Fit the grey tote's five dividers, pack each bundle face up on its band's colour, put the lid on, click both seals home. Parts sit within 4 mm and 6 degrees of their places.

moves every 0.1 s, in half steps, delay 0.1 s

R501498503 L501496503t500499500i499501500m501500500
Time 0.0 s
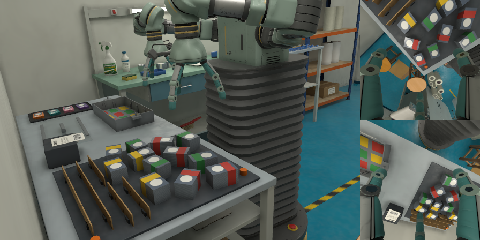C519 R472553540500600500542500409142t500418647i571541647m429541647e456503608 L500546439500600500457500590142t500582647i571459647m429459647e570501440

R498498514 Lt500491500i492505500m508505500
R492498532500502500500 Lt500488500i490506500m510506500
R486498559 Lt500489500i490505500m510506500
R479496583500504500500 Lt500492500i490505500m509505500
R476496608500506500500 Lt500494500i490505500m510506500
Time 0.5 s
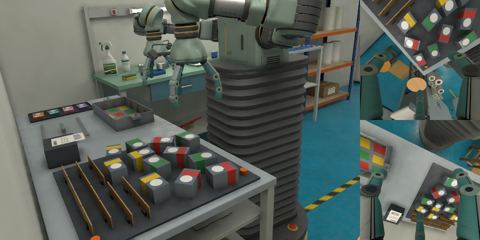C519 R471553543500600500542500409142t500418647i571541647m429541647e455503612 L500546438500600500457500590124t500570647i561465647m439465647e570501440

R478496624500508500500 Lt500495500i491506500m510505500
R483498636500508500500 Lt500495500i491506500m510505500
R490498641500508500500 L503498503t500493500i490506500m510506500
R497498635500508500500 Lt500492500i490506500m510506500
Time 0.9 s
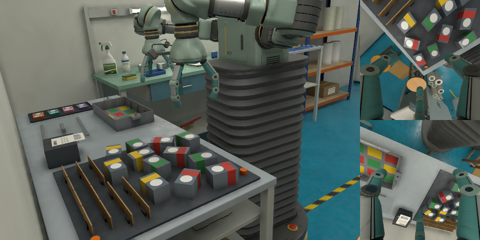C519 R467553560500600500539500408142t500418647i571541647m429541647e454503629 L500545439500600500457500590102t500563647i549472647m451471647e570501440

R505498623500508500500 Lt500491500i490506500m510506500
R508498601 Lt500492500i490506500m510506500
R510498578 Lt500492500i489506500m510506500
R507498552501502498500 Lt500491500i489506500m511506500
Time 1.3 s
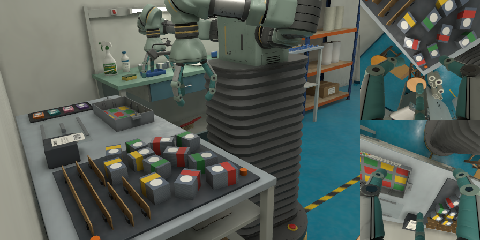C519 R467553580500600499535499406142t500418647i571541647m429541647e457505649 L500546439500600500457500590076t500552647i537479647m463478647e570501440

Lt500489500i489506500m511506500
R503498512500502500500 Lt500488500i489506500m511507500
Lt500487500i490506500m510506500
Lt500487499i495503499m505503499
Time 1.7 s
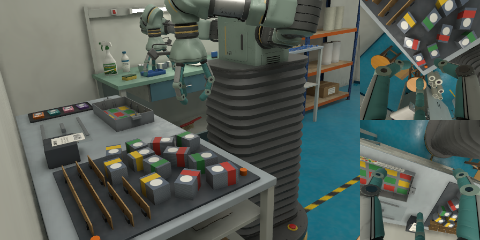C519 R468553586501600500534499406142t500418647i571541647m429541647e459505655 L500546439500600500457500590048t500539647i524486647m476486647e570501440

Lt500487499i496502499m504502499
Lt500498499i497502499m503502499
Lt500488495i481511491m519511491
L501496503t500496500i499500500m501500500
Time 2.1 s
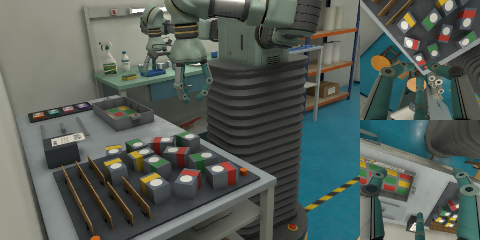C519 R468553586500600500534500406142t500418647i571541647m429541647e459505655 L500546439500600500457500590029t500525646i518490646m482490646e570501440

R503496503 L503494503t500499502i504498502m496498502
Lt500501503
Lt500490495i488507493m512507493
L503496503t500498500i501499501m499499501
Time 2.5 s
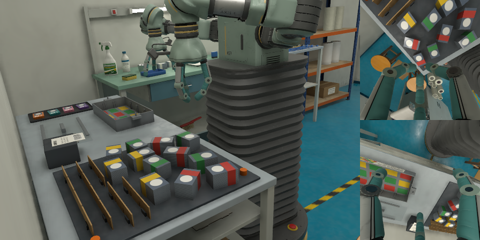C519 R468553586500600500534500406142t500418647i571541647m429541647e459505655 L500545439500600500457500590023t500522647i516491646m484491646e570501440

Li504498502m496498502
hold
hold
hold
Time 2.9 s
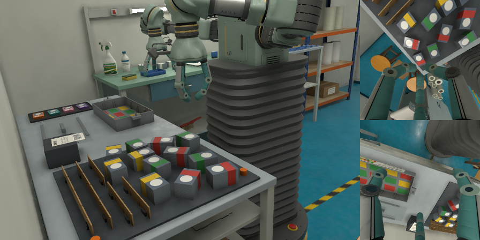C519 R468552586500600500534500406142t500418647i571541647m429541647e459505655 L500545439500600500457500590021t500519646i516491646m484491646e570501440

B501500495
B502500486
B503500474
B504501463
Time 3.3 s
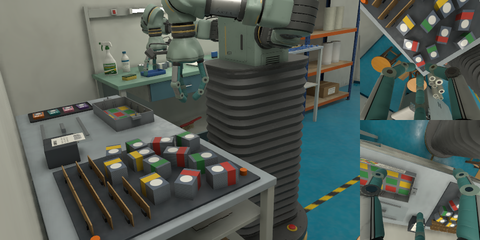C519 R468552588500600500532500405142t500418647i571541647m429541647e460505657 L498545440500600500459500591024t500520647i517490647m483490647e567501440

B505501453
B506501443
B507500435
B508500428
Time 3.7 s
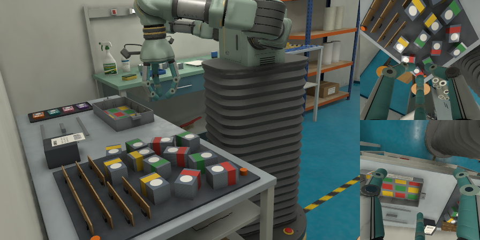C519 R468552602500600500518500402142t500418647i571541647m429541647e468505669 L477545451500600500472500596024t500520647i517490647m483490647e549501441

B509500423
B509501418
B510501414
B510501413
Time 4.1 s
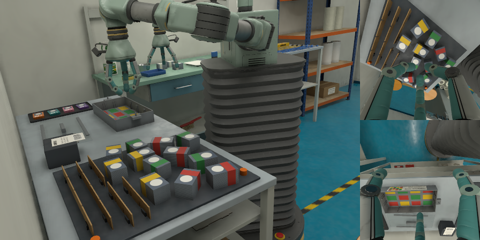C519 R472553624500600500496500400142t500418647i571541647m429541647e486505689 L448545475500600500494500600024t500520647i517490647m483490647e517501449

B510500413
B509500414
B509500416
B509501421
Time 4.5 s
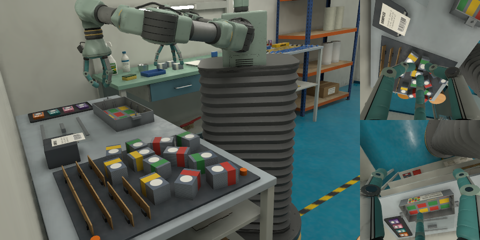C519 R482553646500600500473500404142t500418647i571541647m429541647e511505706 L422545507500600500518500598024t500520647i517490647m483490647e484501465

B509501427
B508501434
B506501442
B505500451
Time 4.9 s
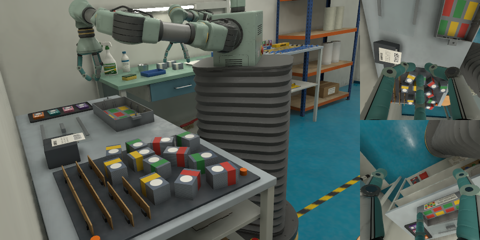C519 R494553662500600500454499411142t500418647i571541647m429541647e535505715 L408545538500600500537500593024t500520647i517490647m483490647e458500486

B504500461
B504500472
B502501483
hold
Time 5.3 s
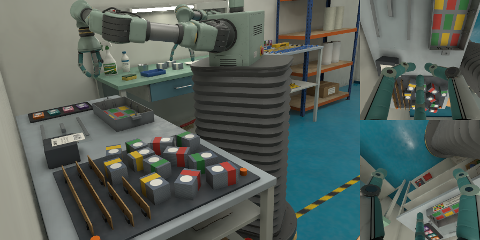C519 R501552669500600499445499416142t500418647i571541647m429541647e549505718 L403545555500600500546500589024t500520647i517490647m483490647e447500499

hold
hold
hold
hold
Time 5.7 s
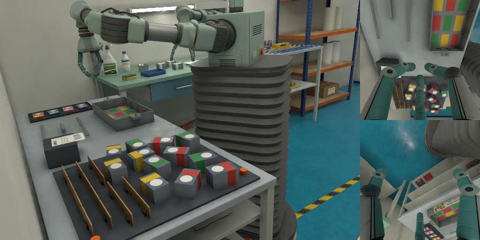C519 R501552669500600500445500417142t500418647i571541647m429541647e551505718 L403545555500600500547500588024t500520647i517490647m483490647e446500500

hold
R502500501 L502500501
R503512499e498514499 L503510499e497514505
R503528499e498532499 L503528499e497532505
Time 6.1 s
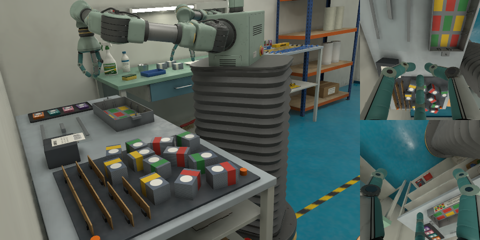C519 R501553669500600500445500417142t500418647i571541647m429541647e551505718 L403545555500600500547500588024t500520647i517490647m483490647e446501500

R503548499e498550499 L503546499e497550505
R503556499e498560499 L503556499e497560505
R502554501e498560499 L503554499e497558505
R503542499e498546499 L504540500e497546505
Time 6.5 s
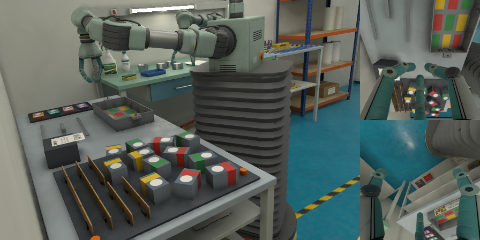C519 R501560669500600500445500417142t500418647i571541647m429541647e551511718 L403553555500600500547500588024t500520647i517490647m483490647e445506500

Re498526499 L504522500
hold
hold
hold
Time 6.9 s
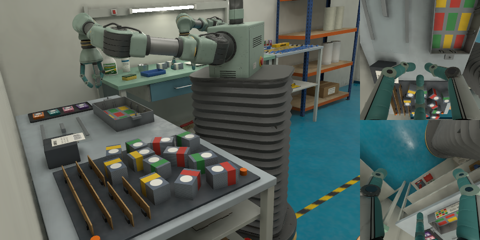C519 R501564669500600500445500417142t500418647i571541647m429541647e551516718 L403557555500600500547500588024t500520647i517490647m483490647e446512500

R502498501
L502498501
hold
L503500495
L506506478500498500500
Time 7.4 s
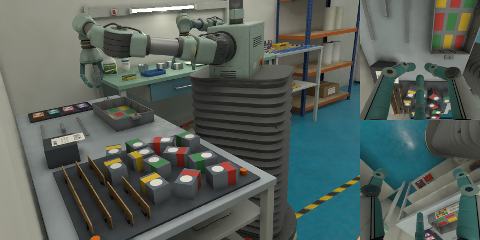C519 R501564669500600500445500417142t500418647i571541647m429541647e551516718 L403557555500600500547500588024t500520647i517490647m483490647e446512500

L509518456500496500500
L513530429500494500500
L516540404500492500500
L519546383500490500500
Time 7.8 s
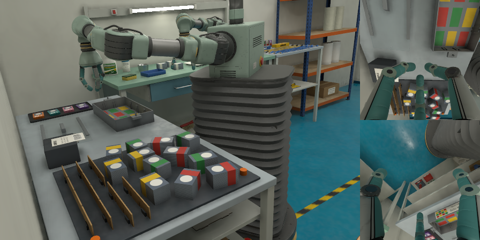C519 R501564669500600500445500417142t500418647i571541647m429541647e551516718 L404559550500600500545500589024t500520647i517490647m483490647e447514496

L520550371500488500500
L521552364500486500500
L522552362500484500500
L521550360500484500500
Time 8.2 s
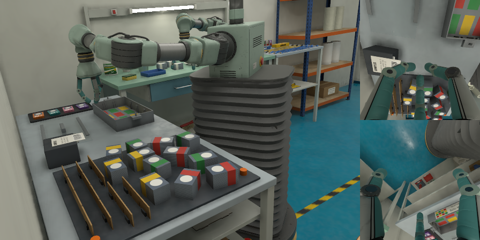C519 R501564669500600500445500417142t500418647i571541647m429541647e551516718 L406568529500600500539500592024t500520647i517490647m483490647e455519482

L523548361500484500500
L522546358500482500500
L524542359500482500500
L523540356499482502500
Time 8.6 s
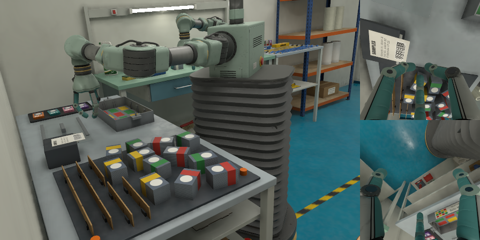C519 R501564669500600500445500417142t500418647i571541647m429541647e551516718 L408576507500600501531499595024t500520647i517490647m483490647e466524470

L523536356497482501500
L523534354497480501500
L523528354498480499500
L523524354500482500500
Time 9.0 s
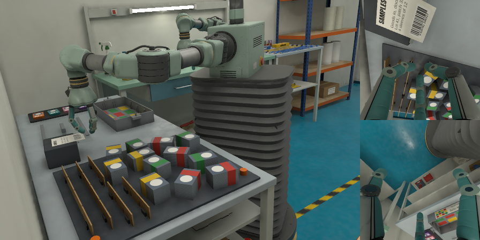C519 R501564669500600500445500417142t500418647i571541647m429541647e551516718 L411582485500600500521500598024t500520647i517490647m483490647e476527461

L523518354500482500500
L524510353500482500500
L522504352499482502500
L523500350497484501500
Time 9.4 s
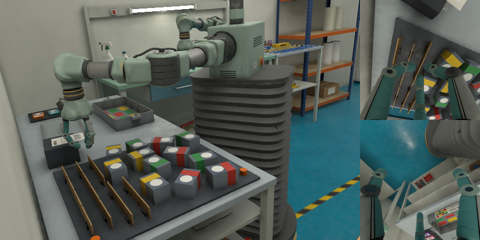C519 R501564669500600500445500417142t500418647i571541647m429541647e551516718 L414585462500600501512499599024t500520647i517490647m483490647e483529456

L522502352497484501500
L524508353498486499500
L524518359500486500500
L520532375500488500500
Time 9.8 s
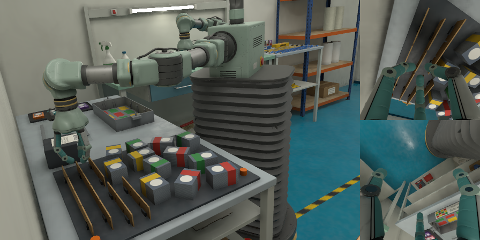C519 R501564669500600500445500417142t500418647i571541647m429541647e551516718 L416586439500600501503499600024t500520647i517490647m483490647e485529455

L517544398499490502500
L512550431
L509544458497496501500
hold
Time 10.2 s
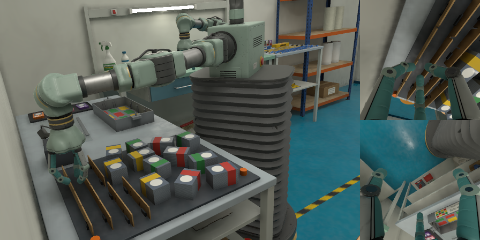C519 R501564669500600500445500417142t500418647i571541647m429541647e551516718 L418592425500600501499499600024t500520647i517490647m483490647e479529459

L505512494497498501500
hold
hold
hold
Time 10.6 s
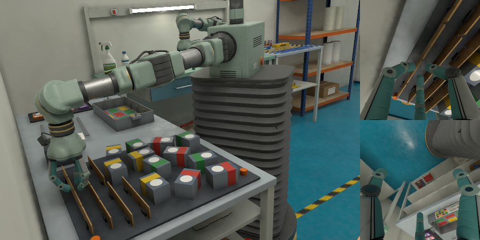C519 R501564669500600500445500417142t500418647i571541647m429541647e551516718 L418596422500600500498500600024t500520647i517490647m483490647e478530460

hold
L502496501
hold
L502502501
L501510503
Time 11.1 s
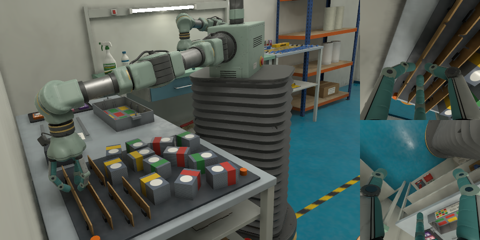C519 R501564669500600500445500417142t500418647i571541647m429541647e551516718 L418596422500600500497500600024t500520647i517490647m483490647e478530460

L501522503
L501530503
L502532501
L502530501t500497500i497501500m503501500
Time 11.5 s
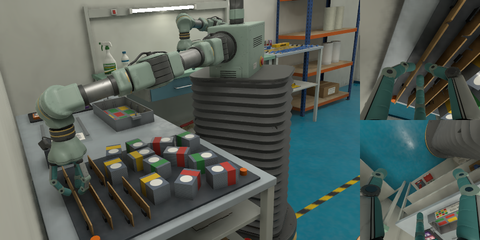C519 R501564669500600500445500417142t500418647i571541647m429541647e551516718 L418600422500600500497500600024t500520647i517490647m483490647e477531460

L502522501t500495500i495503500m505503500
L504514502t500495500
Lt500495500i495503500m505503500
Lt500495500i495503500m505503500
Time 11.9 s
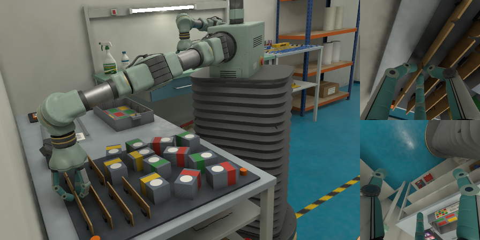C519 R501564669500600500445500417142t500418647i571541647m429541647e551516718 L418604422500600500497500600014t500515647i513493647m487493647e476532461

Lt500495500i495503500m505503500
Lt500495500i495503500m505503500
Lt500494500i499500499
Lt500494500m501500499
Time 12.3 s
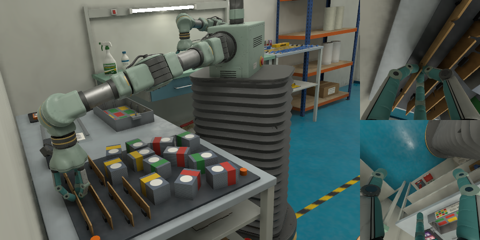C519 R501564669500600500445500417142t500418647i571541647m429541647e551516718 L418604422500600500497500600004t500510647i510495648m491496648e476532461

Lt500494497i490506495m509504495
Lt500489492i481512489m517509489
Lt500483488i474516482m523514483
Lm523513483
Lm522512483
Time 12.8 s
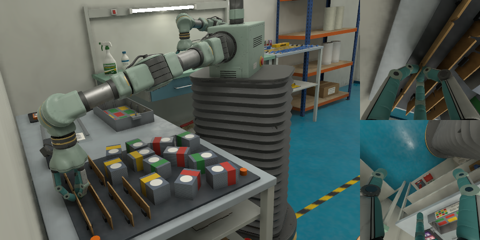C519 R501564669500600500445500417142t500418647i571541647m429541647e551516718 L418604422500600500497500600000t500507646i508495647m495498646e476532461

hold
hold
Li475514482
hold
L503496503
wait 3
L505478503
L505458504
L505432518
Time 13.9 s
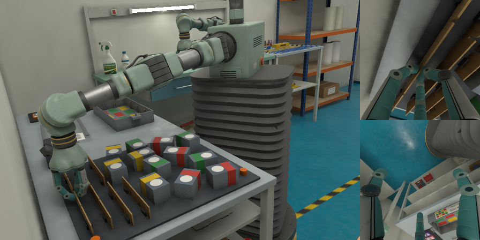C519 R501564669500600500445500417142t500418647i571541647m429541647e551516718 L418604422500600500497500600000t500507646i508495647m495498646e476532461

L505416537
L503410570
L503414598
L503426623
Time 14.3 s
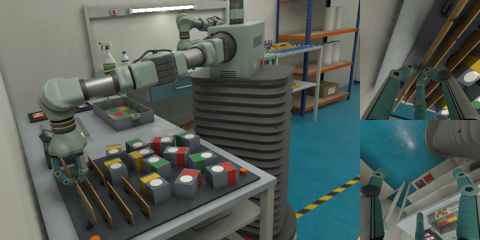C519 R501564669500600500445500417142t500418647i571541647m429541647e551516718 L418594427500600500497500600000t500507646i508495647m494498646e482529457

L503442636498500499500
L503458645
L505472650
L504482652500500500500
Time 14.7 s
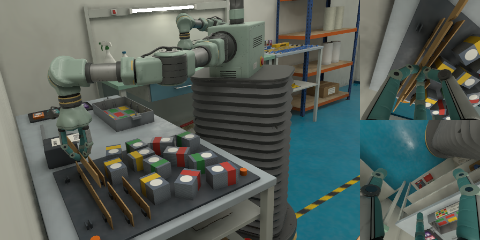C519 R501564669500600500445500417142t500418647i571541647m429541647e551516718 L418584446500600499497501600000t500507646i508495647m494498646e489528453

L505490655
L504494654
L503496656500500500500
L504496654
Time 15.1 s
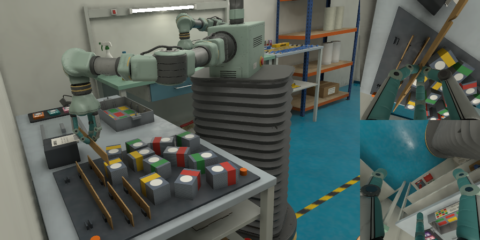C519 R501564669500600500445500417142t500418647i571541647m429541647e551516718 L419582469500600498497502600000t500507646i508495647m494498646e488528454

L504498654499500502500
L504498652
L504498654
Re500500500 L504496654e423496552
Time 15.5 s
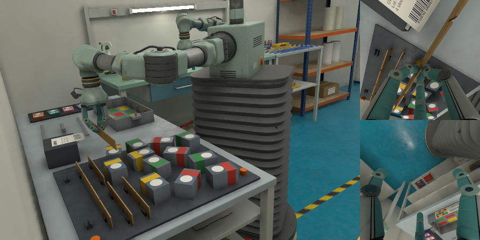C519 R501564669500600500445500417142t500418647i571541647m429541647e551516718 L419582493499600498497502600000t500507646i508495647m494498646e481528458

L504496654500500500500e419494561
L504496654e413490570
L504496652
L504496652499500502500
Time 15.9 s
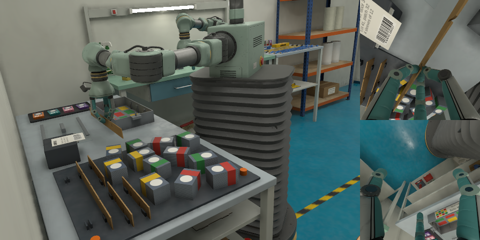C519 R501564669500600500445500417142t500418647i571541647m429541647e551516718 L420582516499600498497502600000t500507646i508495647m494498646e469528466

L504496652
L504496654499498502500
L504496654
L504496654
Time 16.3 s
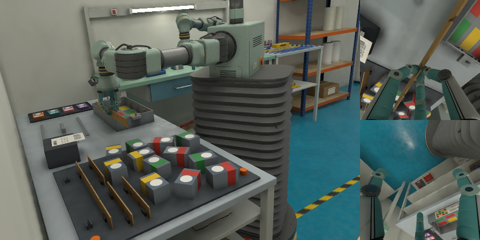C519 R501564669500600500445500417142t500418647i571541647m429541647e551516718 L420582536498600497497503600000t500507646i508495647m494498646e456527480

L504496652500500500500
L504498652
L504498652499500502500
L503498651499500502500
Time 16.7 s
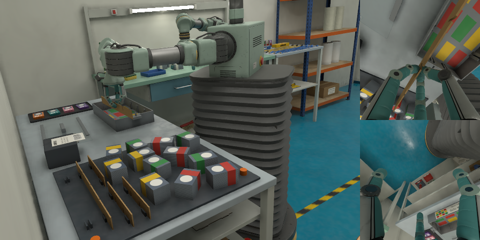C519 R501564669500600500445500417142t500418647i571541647m429541647e551516718 L421582563499600496497504600000t500507646i508495647m494498646e445527498

L503496651
L503496651
L503498651
L505502641499500502500
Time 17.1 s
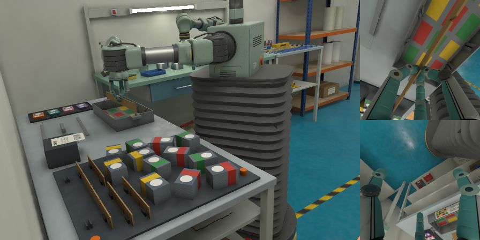C519 R501564669500600500445500417142t500418647i571541647m429541647e551516718 L421582586498600496496504600000t500507646i508495647m494498646e438527520

L504508625
L503520594
L503528561
L502526529
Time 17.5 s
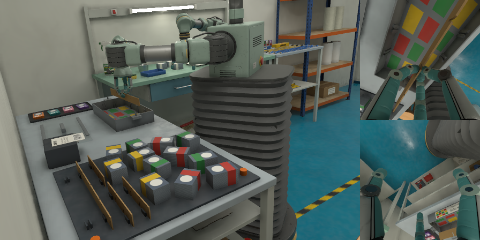C519 R501564669500600500445500417142t500418647i571541647m429541647e551516718 L422583606498600495496505600000t500507646i508495647m494498646e437527540

hold
hold
hold
hold
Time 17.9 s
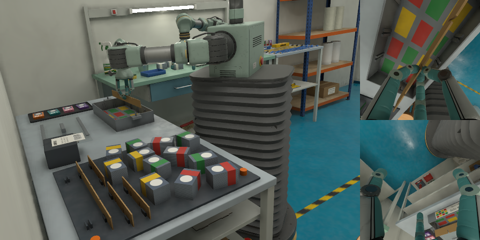C519 R501564669500600500445499417142t500418647i571541647m429541647e551516718 L422587610498600495496505600000t500507646i508495647m494498646e437529544

hold
hold
L502498496
L501498494
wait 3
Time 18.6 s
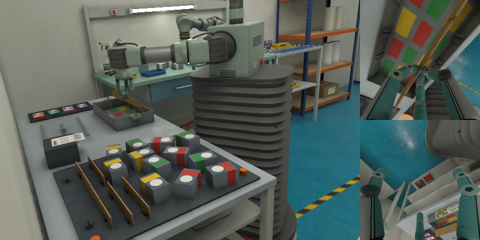C519 R501564669500600500445499417142t500418647i571541647m429541647e551516718 L422587610497600495496505600000t500507646i508495647m494498646e437529543

hold
L501498498497504501500
L501502498497506503500
L501508498497508503500
L501518498
L502522496
